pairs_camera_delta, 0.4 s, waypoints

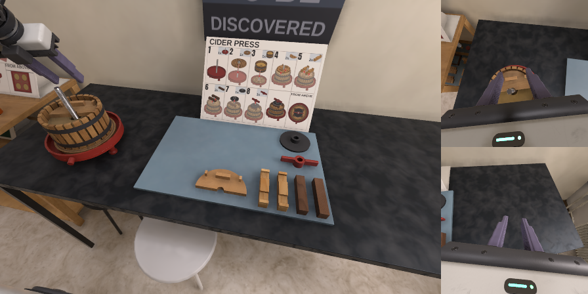R 543 59 351, 33 10 94, 87 35 -35, 34. L -443 -199 556, -5 21 98, 100 -7 7, 58. Base. Head 12 46. Camera 492, 0 -70 -72

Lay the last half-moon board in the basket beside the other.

R: position x=+0 y=+0 z=+0 | L: position x=+86 y=-2 z=-56 rotation rx=-5.4 ry=+2.3 rz=+1.7 grip=+3 | base forward=+0 left=+0 turn_left=+0.0 | head pan=-0.1 tilt=+0.0
